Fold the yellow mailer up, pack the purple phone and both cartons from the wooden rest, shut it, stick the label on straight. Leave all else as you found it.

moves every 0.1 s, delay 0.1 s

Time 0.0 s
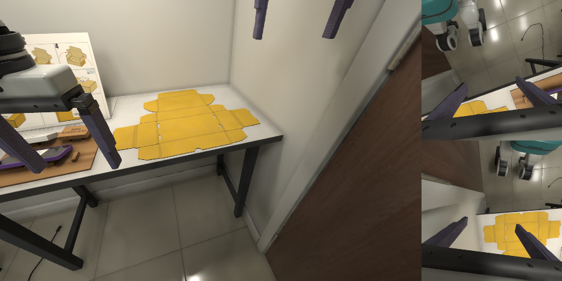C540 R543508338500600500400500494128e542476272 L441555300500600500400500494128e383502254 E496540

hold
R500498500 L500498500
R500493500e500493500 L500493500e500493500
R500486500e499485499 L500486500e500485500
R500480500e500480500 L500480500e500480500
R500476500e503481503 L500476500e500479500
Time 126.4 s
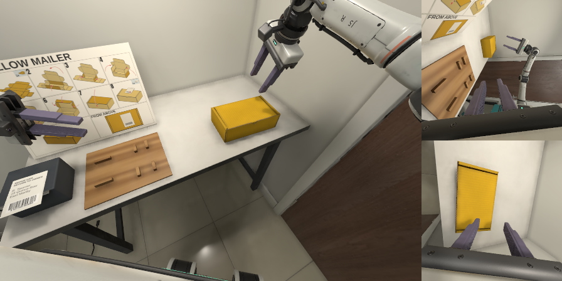C548 R546569383486592538469460586065e582523290 L416571325597522506521403512029e367534252 E509549

R500500501 L479505455502490498500
L483506455502488499500
L485507454502487499500
L487507453503486500500
L488507453503486501500
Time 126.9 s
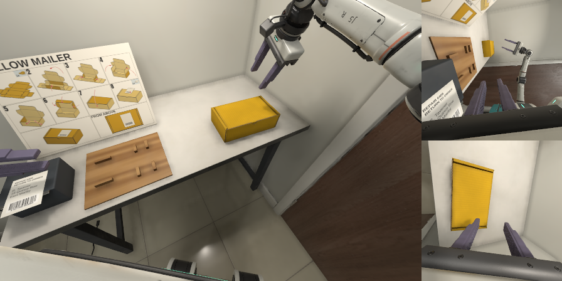C548 R546568385486591539469458585065e581523290 L405574301595516527514402511029e367513232 E509549

L488507453502486500500
L488508453502485500500
L488509455503485500500
L488516462502487500500
L487524472501489500500
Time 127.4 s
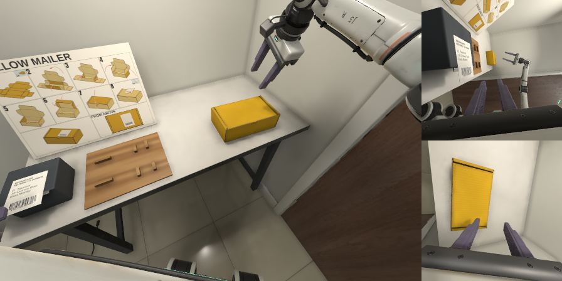C548 R546568385486591539469458585065e581523290 L398578275582515555511401509029e373503217 E509549

L488531490501494500500
L492532506
L496521509
hold
hold
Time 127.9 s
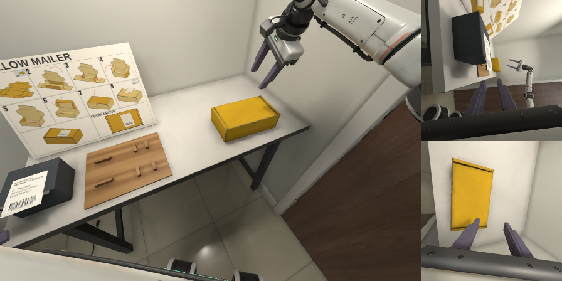C549 R546568385486591539469458585065e582523290 L393592270576513564510401508029e369513219 E509549

hold
R500500500500500500460 L499500508
R500500500500500500460 L499500516
R500500500500500500460 L499501518
R500500500500500500460 L499500518
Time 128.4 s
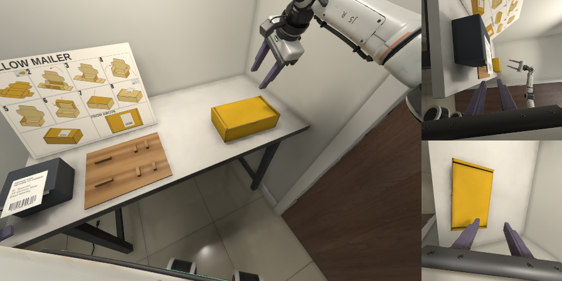C548 R546568385486591539469458585056e581523290 L392592274576514563510401509029e368513220 E509549

R500500500500500500465 L498500519
L498500517500500501500
L499500510
L500500503500500500500
hold
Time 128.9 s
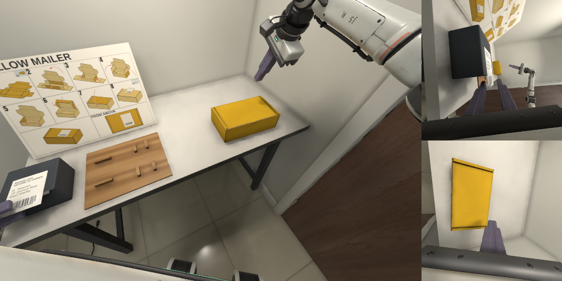C548 R546568385486591539469458585000e581523290 L392592282576514563511401509029e368515222 E509549

hold
hold
hold
L500500500500500500470
hold
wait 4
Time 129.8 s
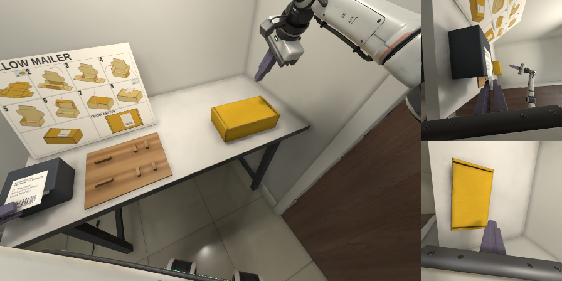C548 R546568385486591539469458585000e581523290 L392592282576514563511401509001e368515222 E509549

hold
hold
hold
hold
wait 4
L500494500
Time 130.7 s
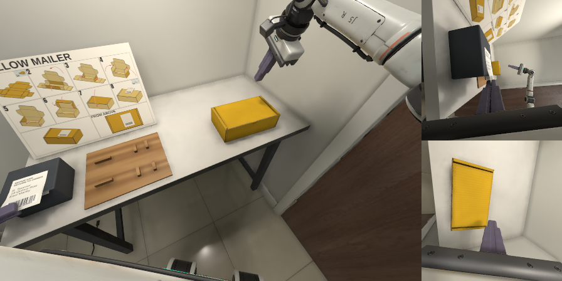C548 R546568385486591539469458585000e581523290 L392592282576513563510401508001e368515223 E509549

L501483499
L504470496
L507458493
L514458502499501499500
L522467520498503497500
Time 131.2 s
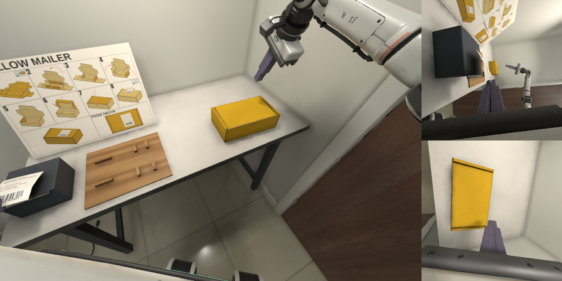C548 R546568385486591539469458585000e581523290 L393579281576514563511401509000e372505216 E509549

L527478535497504496500
L529485541497503496500
L530488543497503496500
L530490544497503496500
L529491545497503496500
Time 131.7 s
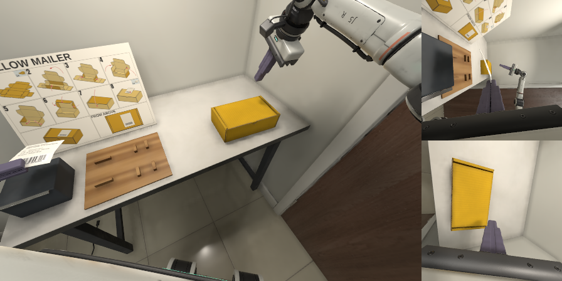C548 R546568385486591539469458585000e581523290 L410566301581513557505401515000e373500220 E509549

L529490545497502496500
L529490545496502496500
L529490545496502496500
L528490545497502496500
L528490545497502496500
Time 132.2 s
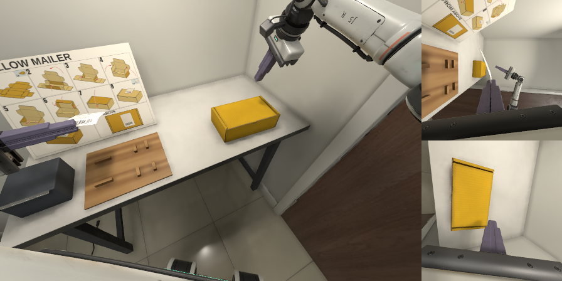C548 R546568385486591539469458585000e581523290 L425561322585511551500402521000e369507230 E509549

L530490544497502496500
L531491544497502496500
L534493542497502497500
L537496539497501497500
L541498534497500497500
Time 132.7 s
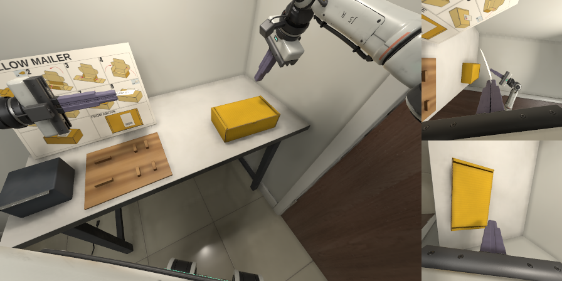C548 R546568385486591539469458585000e581523290 L443556346589508545495404527000e366525246 E509549

L545501529497499497500
L548504523497498498500
L551507516498498499500
L553510511498497499500
L554512507498497500500
